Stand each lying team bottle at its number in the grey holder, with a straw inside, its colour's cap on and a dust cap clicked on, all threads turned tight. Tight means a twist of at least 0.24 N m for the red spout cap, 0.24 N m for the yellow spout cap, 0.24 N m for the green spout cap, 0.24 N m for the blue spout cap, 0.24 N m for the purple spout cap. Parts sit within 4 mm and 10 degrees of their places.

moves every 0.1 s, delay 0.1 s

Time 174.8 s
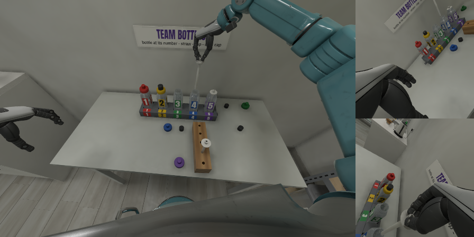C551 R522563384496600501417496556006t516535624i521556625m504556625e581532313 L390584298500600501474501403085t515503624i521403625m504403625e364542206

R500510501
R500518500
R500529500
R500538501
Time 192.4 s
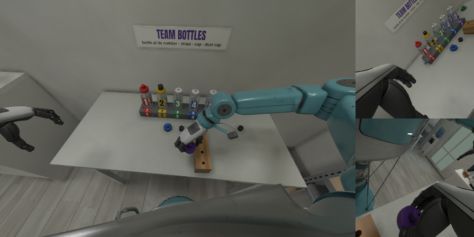C551 R509617303502600500406502467043t516513624i521572625m504571626e599552303 L390584298500600501474501403085t515503624i521403625m504403625e364542206

hold
hold
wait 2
R500501500
hold
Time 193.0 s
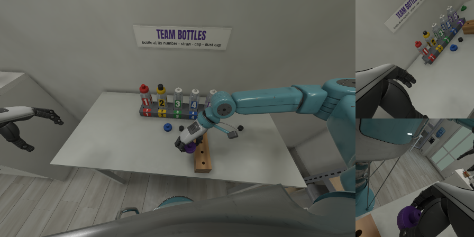C551 R509617303502600500406502467043t515513624i521572625m504571626e599552303 L390584298500600501474501403085t515503624i521403625m504403625e364542206

hold
hold
B504499504
B515494515
B529489531
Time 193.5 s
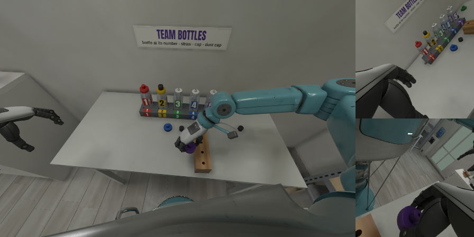C551 R509617303502600500406502467043t515513624i521572625m504571626e599552304 L390584298500600501474501403085t515503624i521403625m504403625e364542206

B541485544
B548482551
R500500501 B549481553
B545483549
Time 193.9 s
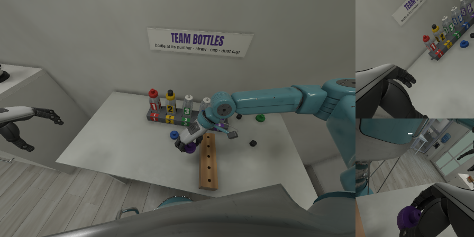C551 R509617303502600500406502467043t515513624i521572625m504571626e597552308 L390584298500600501474501403085t515503624i521403625m504403625e365542205

B537486540
B524491526
B509497510
hold
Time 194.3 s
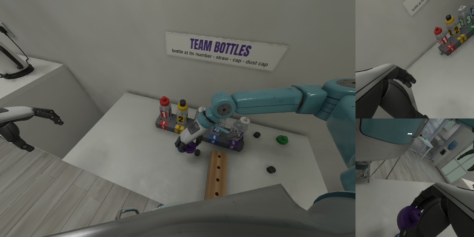C552 R509617302502600500406502467043t515513624i521572625m504571626e599552302 L390585298500600500474500403085t515503624i521403625m504403625e364541205

hold
hold
hold
hold
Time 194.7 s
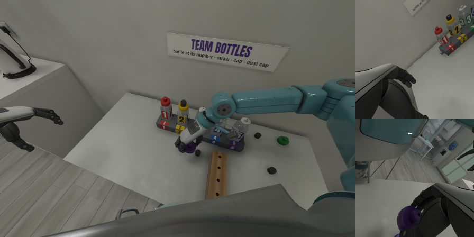C551 R509617303502600500406502467043t515513624i521572625m504571626e599552303 L390584298500600500474501403085t515503624i521403625m504403625e364542206

hold
R514495506
R529490513500498500500
R539485517500495500500
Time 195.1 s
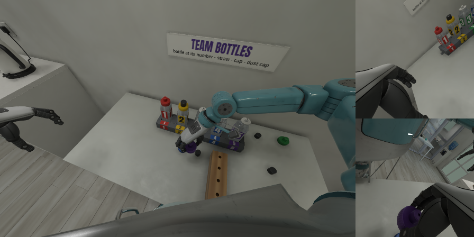C551 R513616305502600500406502466043t515513624i521572625m504571626e604551300 L390584298500600500474501403085t515503624i521403625m504403625e364542206

R544483518500493500500
R546482520500491501500
R547482520500490501500m501488496
R547482520500491500500
